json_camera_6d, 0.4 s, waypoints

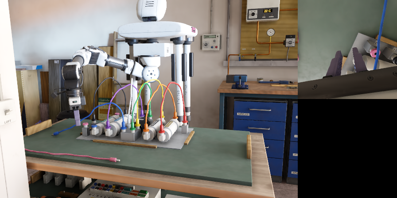R -318 103 1222, 7 97 24, -26 -22 94, 26. Base. Camera 429, -2 -98 -18
{"arm": {"position": [-0.318, 0.103, 1.222], "rotation": [-0.963, 0.126, -0.237, -0.260, -0.218, 0.941], "gripper": 0.026}, "base": [0.000, 0.000, 0.000]}

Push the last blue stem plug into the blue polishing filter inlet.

{"arm": {"position": [-0.387, 0.099, 1.284], "rotation": [-0.960, -0.281, -0.014, 0.046, -0.206, 0.978], "gripper": 0.026}, "base": [0.000, 0.000, 0.000]}
